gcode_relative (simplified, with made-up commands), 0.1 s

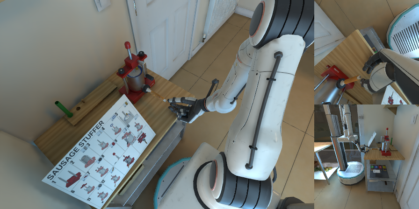R 432 -242 829, 93 31 -18, -17 -6 -98, 30, tips 21 41 176, 33 92 177, 9 92 178, -14 58 90, -31 57 82. Base. Camera 162 152 1614, 36 -37 -86, -77 -63 -5

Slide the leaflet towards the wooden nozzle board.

G91 G1 X-0.5 Y0.4 Z0.4 A-0.2 B0.1 C0.2 S31.3
M100 (thumb) 0.4 -1.9 0.5
M100 (index) 0.0 2.1 0.5
M100 (middle) 0.0 2.0 0.0
